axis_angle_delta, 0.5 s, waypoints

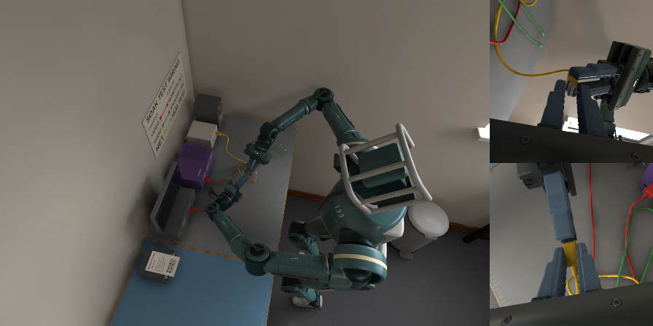R 464 -158 130, 26 57 -78, 91 -41 0, 14. L 476 -126 123, -40 -91 -6, -4 -5 100, 16. Base. Camera 373 539 1271, 9 -54 -84, -98 -21 4

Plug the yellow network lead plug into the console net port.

right position: 0.0 0.0 -0.1; rotation: 0.05 -0.09 -0.99 0.6; gripper: 0.0
left position: 0.2 0.6 0.0; rotation: -0.09 -0.36 0.93 0.1; gripper: 2.6
base: -0.1 0.0 0.0
